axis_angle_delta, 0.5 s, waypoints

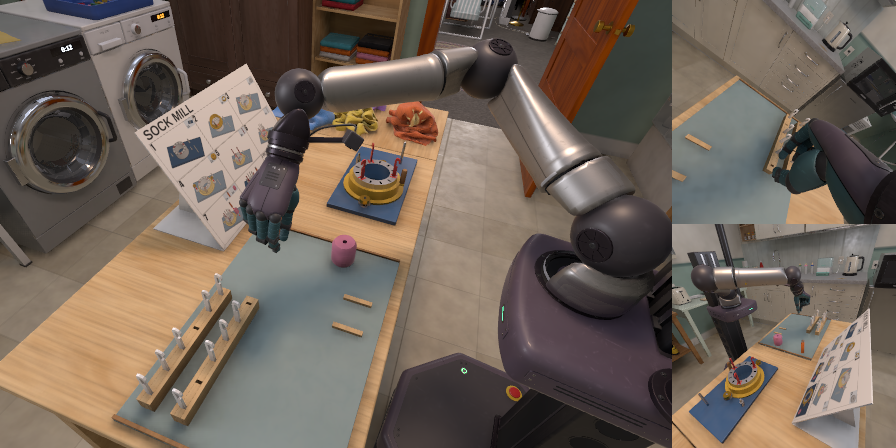R 533 151 182, -1 1 -100, -8 100 1, 5, tips 15 32 125, 15 61 126, 6 44 74, -10 40 66, -21 39 60. Base. Camera 286 516 624, 28 -69 -67, -90 -43 7

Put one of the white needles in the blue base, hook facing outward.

position: 2.6 16.7 -5.0; rotation: -0.14 -0.30 0.94 2.0; thumb: 0.0 0.0 0.0; index: 0.0 0.0 0.0; middle: 0.0 0.0 0.0; ring: 0.0 0.0 0.0; little: -0.1 0.0 0.0
base: 0.0 0.0 0.0
